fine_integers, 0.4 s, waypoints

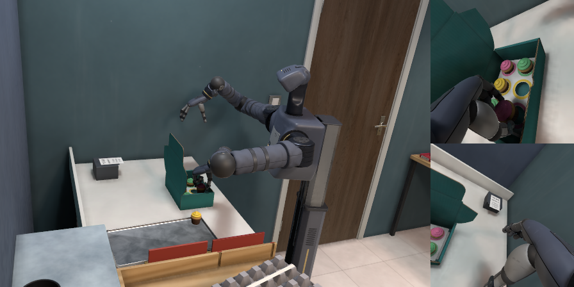R 466 -309 316, 0 0 -100, 100 0 0, 96, tips 15 -12 123, 21 106 124, 4 106 125, -13 107 122, -28 104 102. L 419 -31 82, -1 0 -100, -86 50 1, 25, tips 15 -18 124, 15 -72 125, 6 -44 69, -10 -41 61, -22 -40 55. Base. Camera 567 1614 932, -11 -93 -36, -99 8 10
46590,-30944,31559,-22219,-22202,9,9600,1494,-1204,12306,2112,10564,12424,395,10632,12533,-1255,10668,12163,-2816,10435,10223,41915,-3058,8214,15602,-27199,-48,2485,1505,-1825,12412,1470,-7243,12508,647,-4377,6874,-982,-4126,6106,-2162,-4041,5508,0,0,0

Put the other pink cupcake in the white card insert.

46563,-30829,31596,-22222,-22204,10,9600,1492,-1200,12307,2112,10562,12425,393,10631,12533,-1256,10666,12164,-2816,10434,10224,41891,-3012,7693,15673,-27195,-41,998,1406,-2331,12412,1505,-6891,12458,647,-4377,6774,-989,-4142,6102,-2134,-4040,5493,-13,0,-6
